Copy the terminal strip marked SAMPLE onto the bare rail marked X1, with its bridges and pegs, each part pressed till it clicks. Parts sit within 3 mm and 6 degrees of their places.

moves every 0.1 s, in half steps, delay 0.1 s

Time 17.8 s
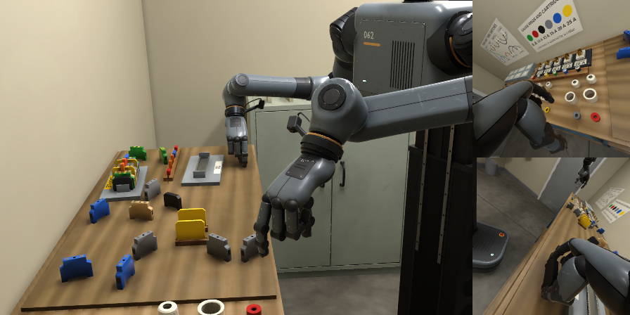C518 R502629619501600500498500400027t513517623i526577625m506544568r487540560e586579649 L520592421500600500572500569048t517498624i527410626m506456575r487460566e627531420

R498476500500502500500
R496454500500506500500t510539488m500500497
R490448502500518500500m500501498r500501499
R482452504500530500500
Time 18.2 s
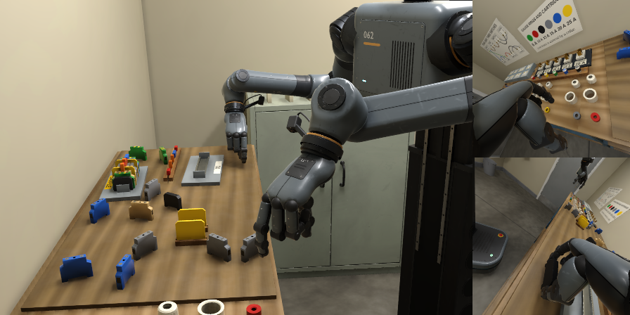C518 R502623619500600500494500400027t514517624i526577625m506544565r487541557e586578650 L519592421500600500572500569048t517498624i527410626m506456575r487460566e627531420

R478464506500536500500
R476474506498538500500
R476482506498538502500
R476484506500538502500
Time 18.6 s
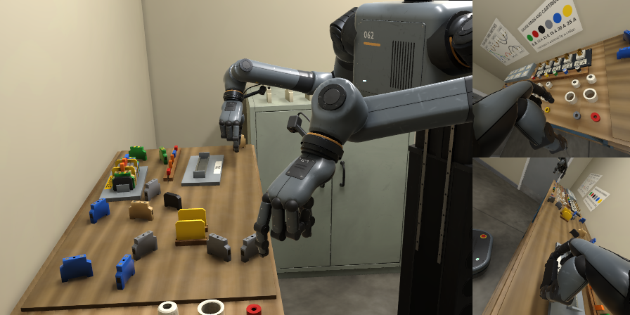C518 R497616621501600499468500405028t515517624i526577625m506545564r487542557e588579649 L520592421500600500572500569048t517498624i527410626m506456575r487460566e627531420

R478486506500540500500
R478488506500540500500
R476492506500538500500
R476494506500538502500
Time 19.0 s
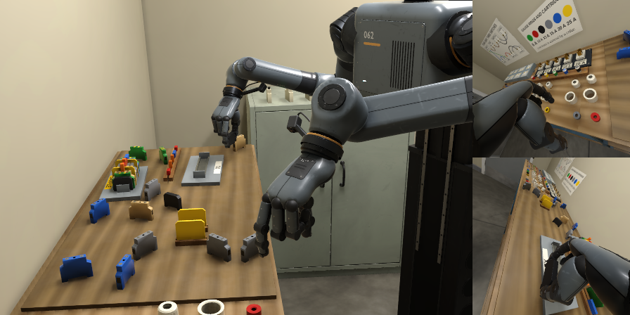C518 R492613622501600499442500419028t515517624i526577625m506545564r487542557e589581647 L520592421500600500572500569048t517498624i527410626m506456575r487460566e627531420

R476494506502538502500
R478494506502538500500
R478494506500538500500t510539487i497461486r500501499
R476496506500538502500
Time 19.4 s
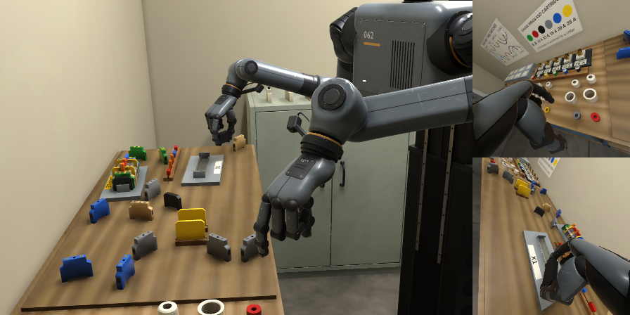C518 R487612623500600500421500438028t515517624i526577625m506545564r487542557e590583645 L520592421500600500572500569048t517498624i527410626m506456575r487460566e627531420

R476498506500538502500
R476498506500540500500e492522476
R478498506500540500500
R478498506502538500500
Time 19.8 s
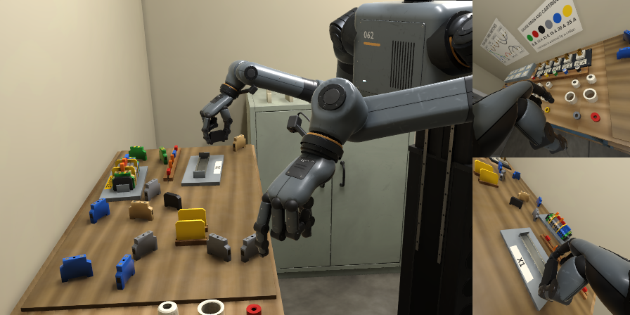C518 R481611625500600499406500467028t518516624i526577625m506545564r486543556e588587640 L520592421500600500572500569048t517498624i527410626m506456575r487460566e627530420

R476500506502538500500
R476502506500538500500t505539487
R478504506500538502500
R478504506500538502500
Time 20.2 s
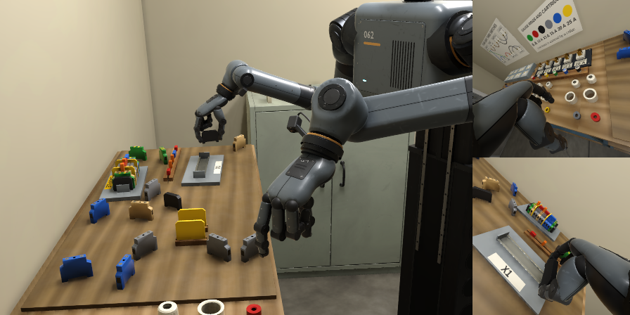C518 R477612626500600500400500491028t517517624i526577625m506545564r486543556e584591636 L520592421500600500572500569048t517498624i527410626m506456575r487460566e627531420

R478508506502536500500
R480512504502534500500
R486522502500524500500
R494528502500512500500
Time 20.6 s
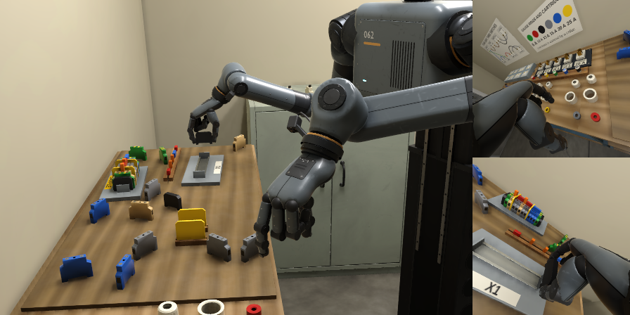C518 R472614627500600500402500517028t516517624i526577625m506545564r486543556e580594631 L520592421500600500572500569048t517498624i527410626m506456575r487460566e627531420

R498520502
hold
hold
hold
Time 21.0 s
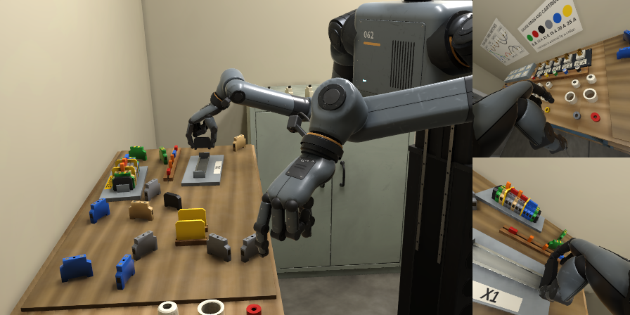C518 R472617627500600500402500520028t516517624i526577625m506545564r486543556e581595630 L520592421500600500572500569048t517498624i527410626m506456575r487460566e627531420

R504518502500502502500
R506536504498504502500
R504538506
R502532508
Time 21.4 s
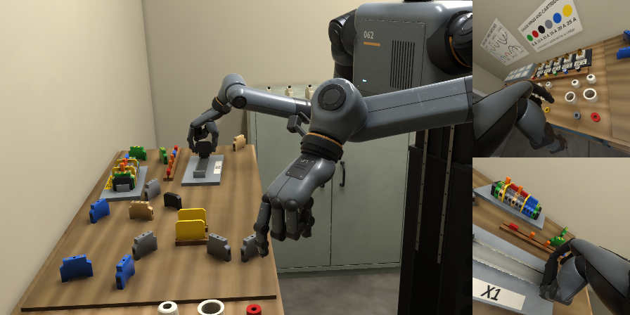C518 R472623628499600499402500522028t516517624i526577625m506545564r486543556e583596628 L520592421500600500572500569048t517498624i527410626m506456575r487460566e627531420

R500526506
R502524504
R502524506
R504532508
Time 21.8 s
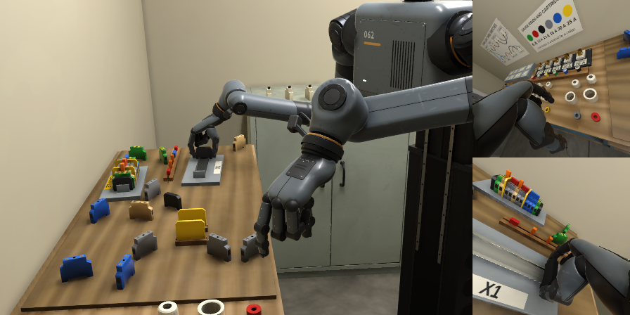C518 R472626628498600499402498522028t516517623i526577625m506545564r486543556e584596627 L520592420500600500572500569048t517498624i527410626m506456575r487460566e627530420

R504538510
R502544512t504538488
R502544510
R504540510
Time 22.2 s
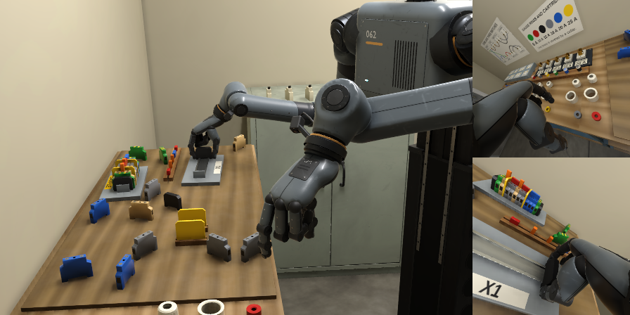C518 R472627628497600499402497522028t515517623i526577625m506545564r486543556e584596627 L521592420500600500572500569048t517498624i527410626m506456575r487460566e627530420

R502526506
R500512502
R500510502500500496500
hold
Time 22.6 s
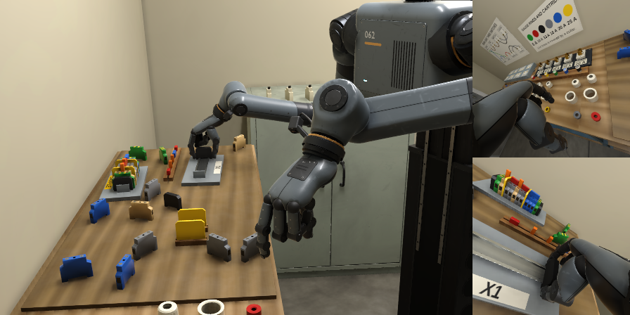C518 R472627628498600499403498522028t515516623i526576625m506545564r486543556e584596627 L520592421500600500572500569048t517498624i527410626m506456575r487460566e627531420

hold
hold
R502506502t504530492i497470491
R502502502t501511499i499490499
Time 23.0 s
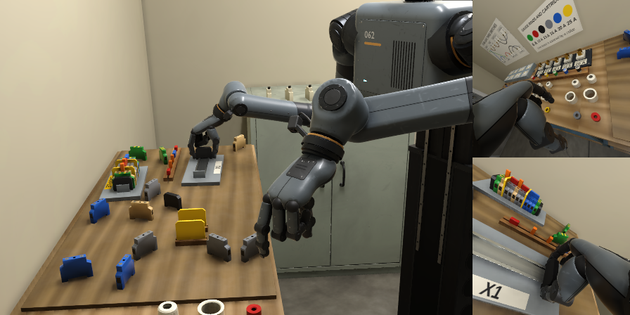C518 R472627628498600499403498523028t514516623i526577625m506545564r486543556e584596627 L520592421500600500572500569048t517498624i527410626m506456575r487460566e627531420

R500500502t500499500i500501500
R502494502t500499500i500501500 L502500500
R500470502t500499500i500502500
R492444504t500498500i500501500
